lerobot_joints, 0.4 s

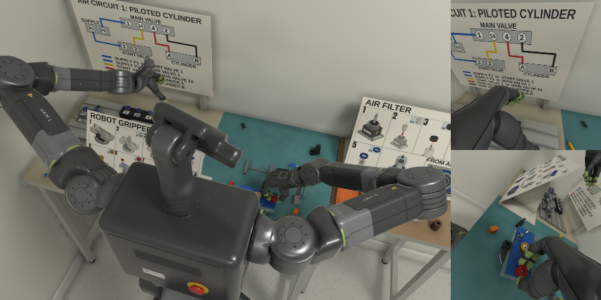R joints 95 53 -130 116 97 -22 -31, 345 -150 83, 0 0 -100, 19 98 0, 17, tips 14 29 124, 24 61 126, 7 61 126, -10 41 58, -22 41 52. L joints -41 124 21 111 48 -24 125, 532 302 271, 29 -51 -81, -86 -50 0, 96, tips 15 12 123, 21 -106 124, 4 -106 125, -13 -107 122, -28 -104 102. Torso joints 380. Base. Camera -355 -198 1159, 61 19 -77, 30 -95 0
{"right_j1.pos": 95.5, "right_j2.pos": 53.3, "right_j3.pos": -129.8, "right_j4.pos": 116.1, "right_j5.pos": 97.3, "right_j6.pos": -22.2, "right_j7.pos": -30.5, "right_grip.pos": 17, "right_thumb_x.pos": 13.8, "right_thumb_y.pos": 29.5, "right_thumb_z.pos": 124.3, "right_index_x.pos": 24.4, "right_index_y.pos": 61.4, "right_index_z.pos": 125.5, "right_middle_x.pos": 7.1, "right_middle_y.pos": 61.2, "right_middle_z.pos": 125.6, "right_ring_x.pos": -9.7, "right_ring_y.pos": 40.6, "right_ring_z.pos": 57.6, "right_little_x.pos": -21.6, "right_little_y.pos": 40.9, "right_little_z.pos": 52.1, "left_j1.pos": -41.3, "left_j2.pos": 123.9, "left_j3.pos": 21.4, "left_j4.pos": 110.8, "left_j5.pos": 48.5, "left_j6.pos": -23.5, "left_j7.pos": 124.6, "left_grip.pos": 100, "left_thumb_x.pos": 15.0, "left_thumb_y.pos": 12.0, "left_thumb_z.pos": 123.1, "left_index_x.pos": 21.1, "left_index_y.pos": -105.7, "left_index_z.pos": 124.2, "left_middle_x.pos": 4.0, "left_middle_y.pos": -106.2, "left_middle_z.pos": 125.3, "left_ring_x.pos": -12.5, "left_ring_y.pos": -106.9, "left_ring_z.pos": 121.5, "left_little_x.pos": -28.1, "left_little_y.pos": -104.4, "left_little_z.pos": 102.2, "t1.pos": 379.8, "forward.pos": 0.0, "left.pos": 0.0, "turn_left.pos": 0.0}

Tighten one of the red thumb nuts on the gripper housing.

{"right_j1.pos": 79.4, "right_j2.pos": 60.3, "right_j3.pos": -112.9, "right_j4.pos": 124.8, "right_j5.pos": 48.0, "right_j6.pos": -32.7, "right_j7.pos": 28.1, "right_grip.pos": 2, "right_thumb_x.pos": 18.2, "right_thumb_y.pos": 47.4, "right_thumb_z.pos": 118.5, "right_index_x.pos": 22.1, "right_index_y.pos": 53.2, "right_index_z.pos": 122.5, "right_middle_x.pos": 5.9, "right_middle_y.pos": 53.5, "right_middle_z.pos": 121.6, "right_ring_x.pos": -10.6, "right_ring_y.pos": 42.2, "right_ring_z.pos": 56.0, "right_little_x.pos": -21.5, "right_little_y.pos": 41.8, "right_little_z.pos": 51.2, "left_j1.pos": -41.5, "left_j2.pos": 123.8, "left_j3.pos": 21.5, "left_j4.pos": 110.8, "left_j5.pos": 48.3, "left_j6.pos": -23.6, "left_j7.pos": 124.7, "left_grip.pos": 100, "left_thumb_x.pos": 15.0, "left_thumb_y.pos": 11.9, "left_thumb_z.pos": 123.1, "left_index_x.pos": 21.1, "left_index_y.pos": -105.6, "left_index_z.pos": 124.2, "left_middle_x.pos": 4.0, "left_middle_y.pos": -106.2, "left_middle_z.pos": 125.3, "left_ring_x.pos": -12.6, "left_ring_y.pos": -106.9, "left_ring_z.pos": 121.5, "left_little_x.pos": -28.2, "left_little_y.pos": -104.3, "left_little_z.pos": 102.2, "t1.pos": 380.7, "forward.pos": -0.1, "left.pos": -0.1, "turn_left.pos": 0.0}
